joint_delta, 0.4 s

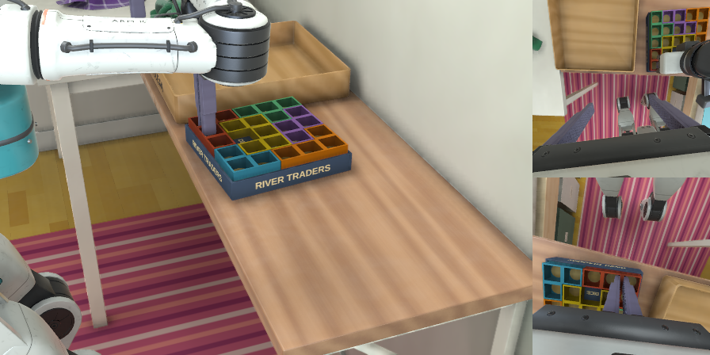R joints 85 22 -90 100 -96 89 -98, 430 -53 47, 0 0 -100, 8 100 0, 7. L joints 110 36 -82 114 113 -101 81, 360 120 238, 0 0 -100, 0 -100 0, 128. Torso joints 317. Camera -28 -1079 637, 42 74 -53, 87 -49 -1

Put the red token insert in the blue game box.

R499500499500499499500514
